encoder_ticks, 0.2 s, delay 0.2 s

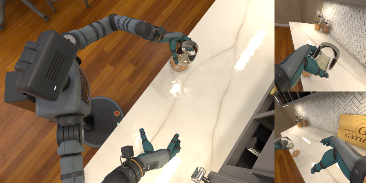R joints -10 91 58 119 -73 73 -108, 381 -233 317, 23 71 -67, 95 -31 0, 96, tips 15 -12 123, 21 106 124, 4 106 126, -13 106 122, -28 104 102. L joints 62 37 -36 113 39 -83 100, 557 96 210, 43 -66 -62, -83 -55 0, 76, tips 15 1 126, 21 -91 125, 4 -89 125, -12 -86 122, -27 -88 109. Torso joints 722. Camera 306 -266 984, 3 28 -96, 99 -13 0
1935,3078,2706,3402,1217,2883,821,96,15,-12,123,21,106,124,4,106,126,-13,106,122,-28,104,102,2756,2468,1635,3328,2491,1102,3183,76,15,1,126,21,-91,125,4,-89,125,-12,-86,122,-27,-88,109,722

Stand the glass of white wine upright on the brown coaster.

1935,3078,2706,3403,1216,2884,821,96,15,-12,123,21,105,124,4,106,125,-13,107,122,-27,104,103,2702,2506,1650,3291,2430,1146,3203,61,17,-15,128,20,-77,126,4,-85,125,-12,-86,122,-27,-88,109,722
